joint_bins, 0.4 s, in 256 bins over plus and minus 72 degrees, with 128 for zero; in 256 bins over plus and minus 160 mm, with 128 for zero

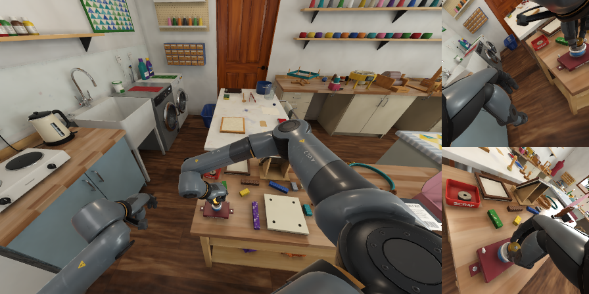R joints 78 44 -96 94 -114 96 -29, 478 -151 90, -1 1 -100, 16 -99 -1, 20, tips 16 28 123, 25 63 123, 6 66 124, -13 41 58. L joints 14 49 -40 133 23 -73 42, 475 113 156, -1 -1 -100, -93 36 0, 58, tips 17 -10 124, 27 -84 125, 6 -84 124, -13 -40 66. Torso joints 725. Base. Camera 130 -32 691, 72 -30 -63, -38 -92 0

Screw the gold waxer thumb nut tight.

118 121 139 93 164 140 179 13 128 128 128 128 128 128 128 127 128 128 128 128 128 128 128 128 128 128 128 155 128 128 128 128 128 128 128 128 128 128 128 128 128 128 128 128
